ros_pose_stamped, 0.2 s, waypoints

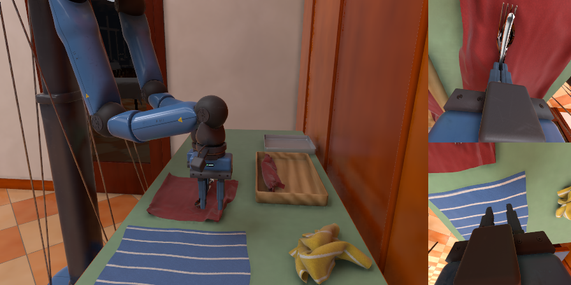R 473 -370 109, 0 0 -100, 100 0 0, 30. L 414 -132 37, 0 0 -100, -100 5 0, 6. Base. Camera 568 -1043 468, -12 95 -29, 99 13 -1
right_pose: {position: {x: 0.4734, y: -0.3703, z: 0.1090}, orientation: {x: 0.708, y: 0.707, z: -0.001, w: 0.000}}
right_gripper: {position: 0.0305}
left_pose: {position: {x: 0.4144, y: -0.1316, z: 0.0372}, orientation: {x: -0.689, y: 0.725, z: -0.001, w: 0.002}}
left_gripper: {position: 0.0063}
base: {forward: 0.0000, left: 0.0000, turn_left: 0.000}

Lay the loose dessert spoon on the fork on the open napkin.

right_pose: {position: {x: 0.4734, y: -0.3701, z: 0.1088}, orientation: {x: 0.708, y: 0.707, z: -0.001, w: 0.000}}
left_pose: {position: {x: 0.4148, y: -0.1321, z: 0.0338}, orientation: {x: -0.692, y: 0.722, z: -0.001, w: 0.002}}
left_gripper: {position: 0.0283}
